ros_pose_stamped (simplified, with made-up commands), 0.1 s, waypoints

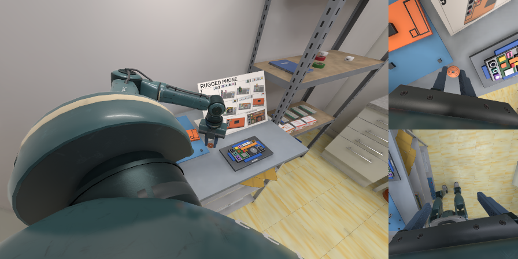R 328 -130 370, 0 0 -100, 0 -100 0, 110. L 365 396 72, -1 0 -100, 65 -76 -1, 28. Base. Head 58 43. Camera 73 71 563, 39 62 -68, 85 -53 0
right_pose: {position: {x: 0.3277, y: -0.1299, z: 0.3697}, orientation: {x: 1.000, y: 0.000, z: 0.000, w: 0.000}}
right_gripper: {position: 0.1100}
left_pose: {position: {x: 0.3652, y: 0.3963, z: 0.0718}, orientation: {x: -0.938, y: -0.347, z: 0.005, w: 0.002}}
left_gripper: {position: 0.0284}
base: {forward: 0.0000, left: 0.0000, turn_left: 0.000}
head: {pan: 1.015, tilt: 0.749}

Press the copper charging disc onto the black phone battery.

right_pose: {position: {x: 0.3279, y: -0.1300, z: 0.3696}, orientation: {x: 1.000, y: 0.000, z: 0.000, w: 0.000}}
left_pose: {position: {x: 0.4630, y: 0.3337, z: 0.0708}, orientation: {x: -0.883, y: -0.469, z: 0.000, w: 0.001}}
left_gripper: {position: 0.0000}
base: {forward: 0.0000, left: 0.0001, turn_left: -0.001}
head: {pan: 1.009, tilt: 0.747}
